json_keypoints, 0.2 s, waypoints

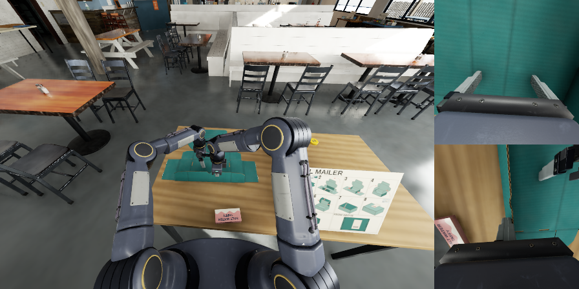R 477 1 74, -3 1 -100, 100 -4 -3, 0. L 630 85 16, 0 -10 -99, -100 0 0, 110. Base. Head 0 46. Camera 52 1 742, 70 0 -72, 0 -100 0
{"right": {"points": [480.5, 0.5, 193.8, 467.2, 1.7, 74.2, 487.2, 0.8, 73.6]}, "left": {"points": [630.0, 97.5, 135.0, 565.3, 85.4, 15.5, 694.8, 85.1, 15.6]}, "base": [0.0, 0.0, 0.000], "head": [0.002, 0.801]}

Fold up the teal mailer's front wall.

{"right": {"points": [519.7, -2.3, 155.4, 507.8, -1.1, 35.6, 528.2, -2.0, 35.3]}, "left": {"points": [627.9, 98.1, 122.3, 562.8, 86.4, 2.9, 692.8, 85.1, 2.9]}, "base": [-0.1, 0.1, 0.000], "head": [0.003, 0.801]}
